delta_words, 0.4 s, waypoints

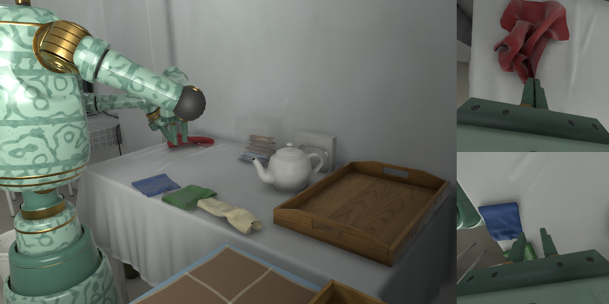R -187 354 1237, -1 100 0, 76 0 65, 30. L -278 441 1561, 37 90 22, 61 -7 -79, 2. Base. Camera 495, -1 31 95, 100 5 0

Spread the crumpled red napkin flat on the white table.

R right 0 L left 21 up 22 near 14 tipaway 5 cw 16 tipleft 3 close 1 B500500500
